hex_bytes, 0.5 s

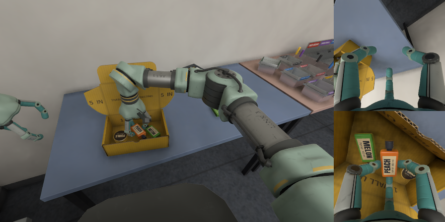R -125 475 404, 0 100 0, -98 0 -18, 38, tips 0 -28 146, 24 14 147, -22 13 147. L -424 372 318, 13 95 29, -97 18 -14, 67, tips 0 41 147, 36 -20 147, -36 -21 147. Base. Camera 522, 0 69 73, 100 0 0

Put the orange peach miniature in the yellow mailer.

8008068D2800800800D728007FF8008068038087FF803801800800800800800800884800800800800800800800800800800800800
